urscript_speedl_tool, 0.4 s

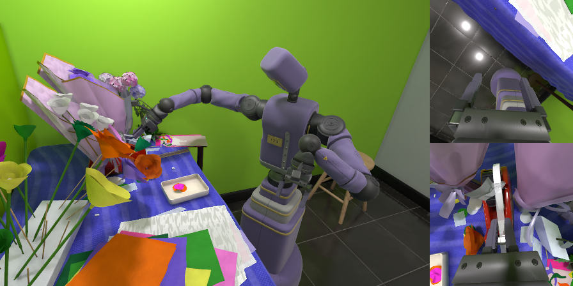R -299 513 983, -69 67 -28, -37 1 93, 11. L 271 529 644, -20 94 -27, -80 0 59, 68. Camera 649, 3 48 88, 100 -6 0

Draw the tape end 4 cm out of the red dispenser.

speedl(in_tool([-0.029, -0.001, -0.017, 0.00, 0.00, 0.00]), a=5) # right
rq_move(223) # right
speedl(in_tool([0.000, 0.001, 0.000, 0.00, 0.00, 0.00]), a=5) # left
rq_move(0) # left
